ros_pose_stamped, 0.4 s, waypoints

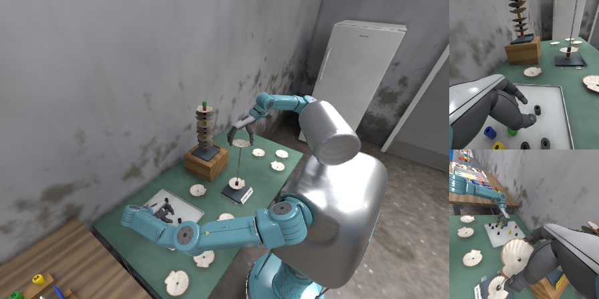R 466 -37 352, -21 22 -95, 72 69 0, 84, tips 15 -3 124, 24 97 126, 7 95 125. L 550 351 75, -36 -35 -87, -69 72 0, 16, tips 15 -26 124, 15 -69 126, 6 -44 74. Base. Camera 5 625 930, 51 -60 -61, -74 -67 4
right_pose: {position: {x: 0.4659, y: -0.0365, z: 0.3523}, orientation: {x: -0.388, y: -0.909, z: -0.060, w: 0.142}}
right_gripper: {position: 0.0841}
right_thumb: {thumb_x: 0.0147, thumb_y: -0.0032, thumb_z: 0.1244}
right_index: {index_x: 0.0235, index_y: 0.0967, index_z: 0.1255}
right_middle: {middle_x: 0.0067, middle_y: 0.0951, middle_z: 0.1250}
left_pose: {position: {x: 0.5505, y: 0.3510, z: 0.0749}, orientation: {x: 0.360, y: -0.896, z: 0.096, w: 0.241}}
left_gripper: {position: 0.0156}
left_thumb: {thumb_x: 0.0154, thumb_y: -0.0255, thumb_z: 0.1242}
left_index: {index_x: 0.0151, index_y: -0.0686, index_z: 0.1256}
left_middle: {middle_x: 0.0061, middle_y: -0.0438, middle_z: 0.0737}
base: {forward: 0.0000, left: 0.0000, turn_left: 0.000}

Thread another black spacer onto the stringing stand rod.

right_pose: {position: {x: 0.4658, y: -0.0366, z: 0.3282}, orientation: {x: -0.388, y: -0.909, z: -0.060, w: 0.142}}
right_gripper: {position: 0.0697}
right_thumb: {thumb_x: 0.0160, thumb_y: 0.0088, thumb_z: 0.1265}
right_index: {index_x: 0.0227, index_y: 0.0879, index_z: 0.1267}
right_middle: {middle_x: 0.0069, middle_y: 0.0927, middle_z: 0.1251}
left_pose: {position: {x: 0.5470, y: 0.3224, z: 0.0348}, orientation: {x: 0.360, y: -0.896, z: 0.096, w: 0.242}}
left_gripper: {position: 0.0159}
left_thumb: {thumb_x: 0.0152, thumb_y: -0.0257, thumb_z: 0.1242}
left_index: {index_x: 0.0149, index_y: -0.0689, index_z: 0.1258}
left_middle: {middle_x: 0.0060, middle_y: -0.0441, middle_z: 0.0734}
